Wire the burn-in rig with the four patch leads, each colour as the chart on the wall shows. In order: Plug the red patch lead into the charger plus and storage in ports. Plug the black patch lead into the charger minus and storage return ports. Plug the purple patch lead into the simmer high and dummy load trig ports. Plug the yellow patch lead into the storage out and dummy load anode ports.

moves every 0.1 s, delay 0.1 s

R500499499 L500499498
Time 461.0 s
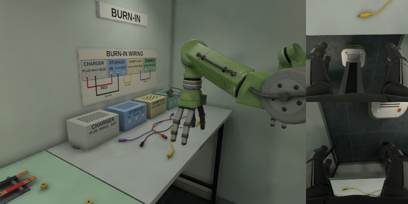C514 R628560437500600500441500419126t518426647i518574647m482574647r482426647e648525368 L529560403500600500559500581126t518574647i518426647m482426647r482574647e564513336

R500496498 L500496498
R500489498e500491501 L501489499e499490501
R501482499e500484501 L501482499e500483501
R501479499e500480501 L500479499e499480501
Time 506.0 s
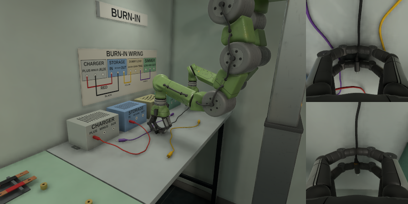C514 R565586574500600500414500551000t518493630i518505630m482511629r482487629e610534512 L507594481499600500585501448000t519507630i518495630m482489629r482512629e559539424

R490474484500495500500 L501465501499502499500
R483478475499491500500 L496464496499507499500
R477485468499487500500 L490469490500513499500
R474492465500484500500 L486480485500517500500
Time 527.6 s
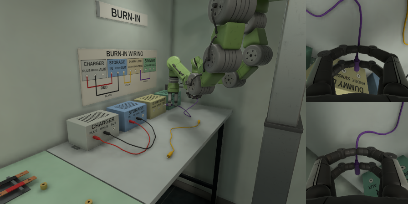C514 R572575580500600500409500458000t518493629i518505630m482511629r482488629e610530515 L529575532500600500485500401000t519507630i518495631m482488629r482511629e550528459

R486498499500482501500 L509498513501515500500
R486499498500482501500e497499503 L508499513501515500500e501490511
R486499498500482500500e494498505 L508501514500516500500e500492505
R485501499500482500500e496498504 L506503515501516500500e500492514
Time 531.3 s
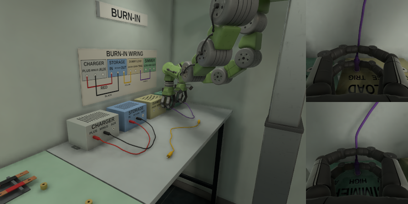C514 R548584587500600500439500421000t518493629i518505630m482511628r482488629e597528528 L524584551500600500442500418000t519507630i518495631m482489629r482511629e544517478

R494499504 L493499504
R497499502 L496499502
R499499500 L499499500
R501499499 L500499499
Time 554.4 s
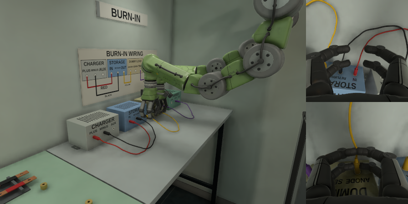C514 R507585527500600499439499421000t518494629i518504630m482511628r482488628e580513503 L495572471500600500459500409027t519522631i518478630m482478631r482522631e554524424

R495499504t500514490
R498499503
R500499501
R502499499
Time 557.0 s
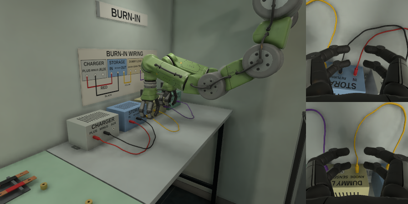C514 R520570519500600500444500417028t518478630i518522631m482522631r482478631e593522496 L495572472500600500459500409027t519522631i518478630m482478631r482522631e554524424

hold
hold
hold
R502499500
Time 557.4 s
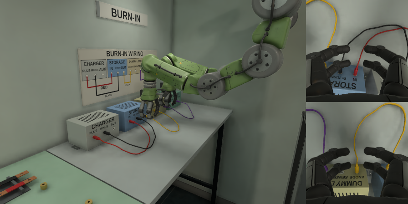C514 R520571519500600500444500417028t518478630i518522631m482522631r482478631e593522496 L494572472500600500459500409027t519522631i518478630m482478631r482522631e554524424

hold
hold
R501499499
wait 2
R507498498t500494500i500506500m500506500r500494500 L504498496t500506500i500494500m500494500r500506500
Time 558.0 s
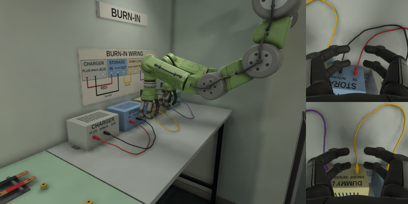C514 R520570518500600500444500417028t518478630i518522631m482522631r482478631e593522496 L494572472500600500459500409027t519522631i518478630m482478631r482522631e554524424

R513496496t500489501i500511501m500511501r500489501 L508496492t500511501i500489502m500489502r500511502
R520495493t500487507i500516509m500516509r500484509 L512493487t500514506i500484509m500484509r500516509
R525493490t500485514i500514514m500514514r500486514 L515491483t500515513i500486514m500486514r500514514
R528492490t500485514i500517513m500517513r500483513 L518491481t500515513i500483512m500483512r500517512
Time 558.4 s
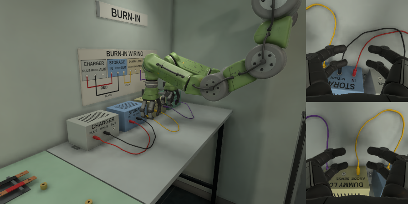C514 R525569517500600500445500417047t518468633i518532634m482532633r482469634e598524495 L497571469500600500459500409047t519532633i518468634m482468634r482532634e557524422

R528492490t500484508i500518507m500518507r500482507 L518491480t499516508i500482507m500482507r500518507
R527493490t500484503i500519503m500519503r500481503 L517491481t499516503i500481503m500481503r500519503
R527494490t500480501i500519501m500519501r500481501 L516491481t500519501i500481501m500481501r500519501
R527493490t500481500i500518500m500518500r500482500 L516492481t500518500i500482500m500482500r500518500
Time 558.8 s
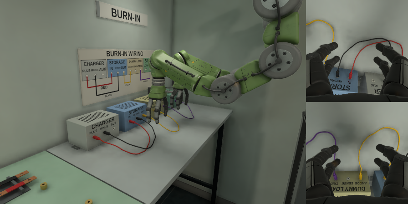C514 R537566512499600500444500417090t518448647i518554647m482554647r482446647e608526491 L504567460500600501459501409090t518552647i518446646m482446646r482554646e564525415

R526493491t500485499i500514499m500514499r500486499 L516492482t500515500i500486500m500486500r500514500
R521495492 L513494486
R515496494t500496500i500503500m500503500r500497500 L509496491t500504500
R507498497 L505498495
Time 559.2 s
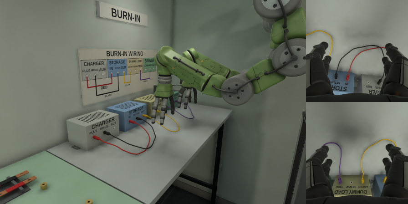C514 R548563508500600500444500417126t518427646i518573646m482574646r482427646e618527488 L511563453500600501459501409126t518573647i518426646m482426647r482574647e571525410

R502500499
hold
hold
L501499500
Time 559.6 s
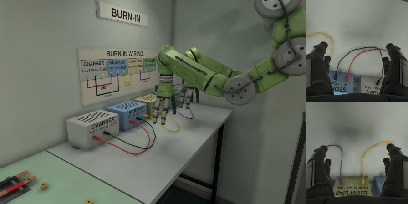C514 R549563508500600500444500417126t518426647i518574647m482574646r482426647e619526488 L512563452500600500459500409126t518574647i518426647m482426647r482574647e571524409

R502499500
hold
L502499499
hold
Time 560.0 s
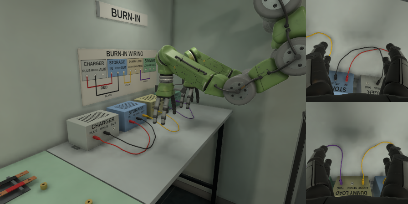C514 R549563508500600500444500417126t518426647i518574647m482574646r482426647e619526488 L512563452500600500459500409126t518574647i518426647m482426647r482574647e571524409

hold
hold
hold
hold
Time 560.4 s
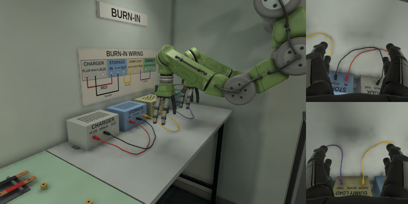C514 R549563508500600500444500417126t518426647i518574647m482574646r482426647e619526488 L512563452500600500459500409126t518574647i518426647m482426647r482574647e572524409

hold
hold
hold
hold
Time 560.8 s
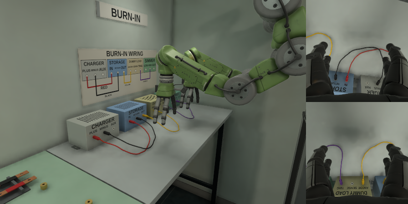C514 R549563508500600500444500417126t518426647i518574647m482574646r482426647e619526488 L512563452500600500459500409126t518574647i518426647m482426647r482574647e572524409

done
